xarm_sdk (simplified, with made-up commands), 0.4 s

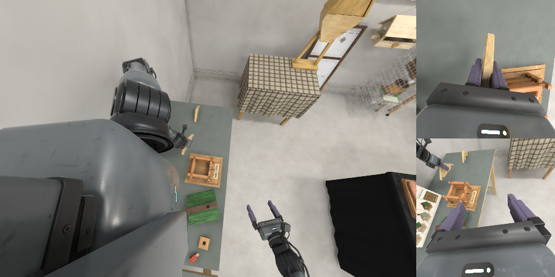R 396 -29 334, -8 81 -58, 100 6 -5, 94. L 66 399 143, 17 30 -94, 86 -51 0, 21. Base. Camera 166 56 1043, 4 36 -93, 99 -11 0
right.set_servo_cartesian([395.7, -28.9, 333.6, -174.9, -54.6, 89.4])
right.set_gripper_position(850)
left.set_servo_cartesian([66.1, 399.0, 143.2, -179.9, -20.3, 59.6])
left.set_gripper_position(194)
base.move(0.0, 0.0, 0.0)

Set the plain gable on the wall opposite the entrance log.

right.set_servo_cartesian([395.5, -29.1, 333.6, -174.9, -54.6, 89.4])
left.set_servo_cartesian([79.7, 289.4, 153.3, -179.8, -20.1, 70.8])
left.set_gripper_position(0)
